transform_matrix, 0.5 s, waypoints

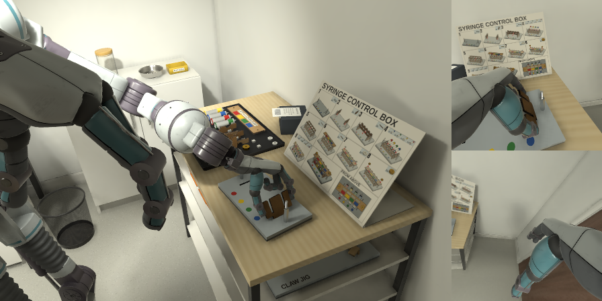R 591 -364 534, 0 0 -100, 100 0 0, 119, tips 21 -14 152, 30 130 154, 6 130 155. L 759 172 58, 31 -26 -91, -77 -63 -8, 57, tips 21 -5 153, 22 -108 155, 9 -55 79. Base. Camera 769 -581 729, -16 82 -54, 99 15 -7
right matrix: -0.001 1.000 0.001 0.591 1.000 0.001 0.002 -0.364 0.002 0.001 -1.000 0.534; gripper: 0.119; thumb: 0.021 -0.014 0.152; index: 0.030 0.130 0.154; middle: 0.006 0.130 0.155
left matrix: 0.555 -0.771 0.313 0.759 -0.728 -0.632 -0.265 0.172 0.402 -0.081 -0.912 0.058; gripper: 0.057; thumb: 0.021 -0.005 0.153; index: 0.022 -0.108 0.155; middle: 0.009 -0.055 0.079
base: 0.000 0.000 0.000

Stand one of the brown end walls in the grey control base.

left matrix: 0.562 -0.786 0.258 0.757 -0.727 -0.618 -0.298 0.172 0.394 -0.020 -0.919 0.055; gripper: 0.042; thumb: 0.023 -0.039 0.150; index: 0.025 -0.073 0.150; middle: 0.009 -0.056 0.079
